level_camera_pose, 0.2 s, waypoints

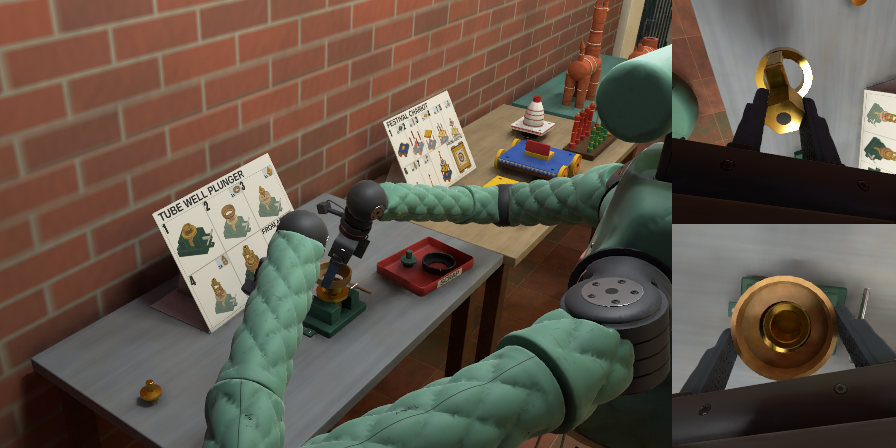R 15 883 1392, -32 94 11, 31 0 95, 87. L -99 767 1031, -27 95 15, -53 -28 80, 29. Camera 1008, 1 48 88, 100 -2 0
R504721598468594511531500595087 L475692508473595515447472580029

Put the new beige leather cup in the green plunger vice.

R504725598468594511531500595078 L475691508473595514447473580000
